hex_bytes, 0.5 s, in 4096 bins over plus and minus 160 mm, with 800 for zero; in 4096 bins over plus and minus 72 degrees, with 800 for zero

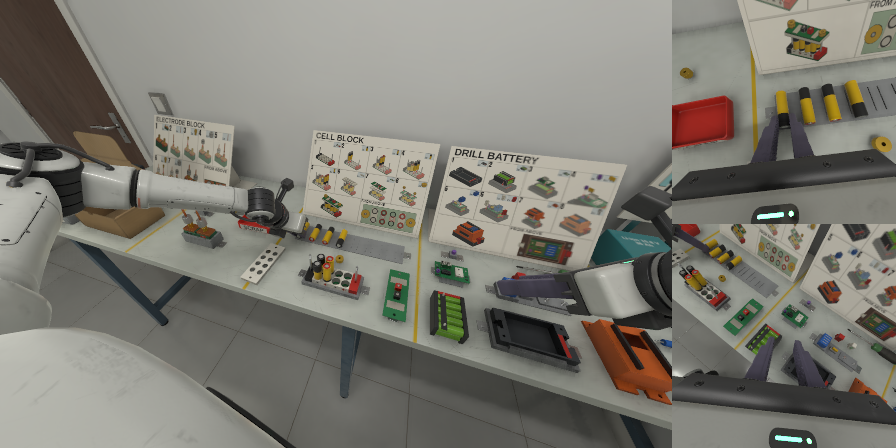R 320 335 233, -12 82 56, 98 0 21, 36. L -121 493 543, 17 82 55, 95 0 -30, 20. Base. Head 27 40. Camera 517, 0 64 77, 100 0 0

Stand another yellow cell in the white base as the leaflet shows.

800800800800800800B878B78006FA805801815FFF800800800800800
